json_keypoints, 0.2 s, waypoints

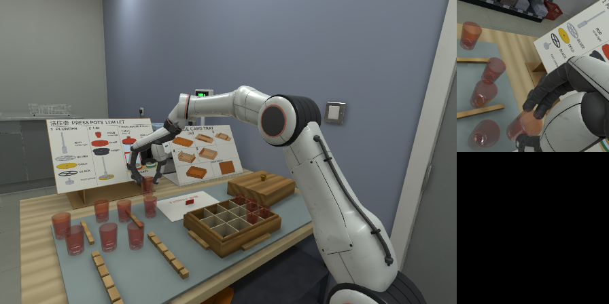R 771 73 979, 0 0 -100, 72 69 0, 36, tips 21 38 176, 33 96 178, 9 95 177, -14 58 86, -29 57 77. Base. Camera 4 405 1278, 71 -66 -23, -67 -74 6
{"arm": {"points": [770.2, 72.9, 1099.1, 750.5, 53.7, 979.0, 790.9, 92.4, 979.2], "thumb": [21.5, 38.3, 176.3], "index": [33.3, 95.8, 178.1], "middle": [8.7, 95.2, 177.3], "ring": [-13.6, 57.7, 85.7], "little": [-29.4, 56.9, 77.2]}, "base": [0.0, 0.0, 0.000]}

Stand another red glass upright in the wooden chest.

{"arm": {"points": [747.5, 56.0, 1130.3, 732.1, 41.5, 1010.4, 762.0, 69.8, 1010.2], "thumb": [22.1, 49.7, 173.5], "index": [32.5, 89.8, 176.9], "middle": [8.6, 90.8, 175.9], "ring": [-14.1, 58.4, 82.8], "little": [-29.5, 57.7, 75.0]}, "base": [0.1, -0.6, 0.000]}
